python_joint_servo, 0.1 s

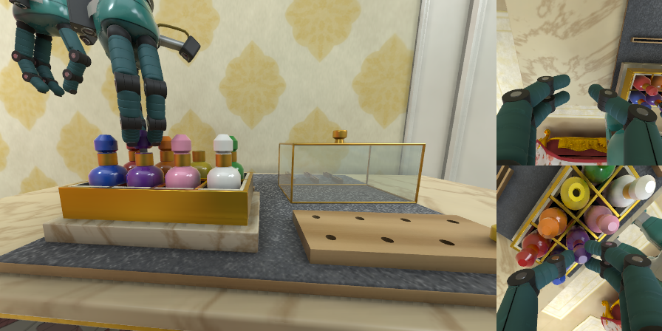R joints 151 18 -89 81 -56 85 45, 370 153 929, -5 -8 -100, -70 -71 10, 10, tips 0 -13 144, 12 14 146, -12 14 146. L joints 145 98 -89 99 -67 106 -56, 465 373 1021, 1 -1 -100, 0 -100 1, 22, tips 0 20 145, 12 -19 146, -12 -19 147. Torso joints 337. Base. Head 5 8. Camera 182 8 918, 99 9 -14, 9 -100 0
right.servo_j([2.632, 0.314, -1.556, 1.422, -0.980, 1.490, 0.794])
right.gripper.move(0.010)
right.move_thumb(0.000, -0.013, 0.144)
right.move_index(0.012, 0.014, 0.146)
right.move_middle(-0.012, 0.014, 0.146)
left.servo_j([2.530, 1.704, -1.562, 1.735, -1.176, 1.854, -0.975])
left.gripper.move(0.022)
left.move_thumb(0.000, 0.020, 0.145)
left.move_index(0.012, -0.019, 0.146)
left.move_middle(-0.012, -0.019, 0.147)
torso.move(0.337)
base.move(0.000, 0.000, 0.000)
head.move(0.087, 0.140)

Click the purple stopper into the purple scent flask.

right.servo_j([2.629, 0.313, -1.558, 1.425, -0.983, 1.485, 0.795])
right.gripper.move(0.000)
right.move_thumb(0.000, 0.017, 0.125)
right.move_index(0.012, -0.011, 0.133)
right.move_middle(-0.012, -0.010, 0.134)
left.move_thumb(0.000, 0.019, 0.145)
left.move_index(0.012, -0.020, 0.146)
head.move(0.086, 0.139)
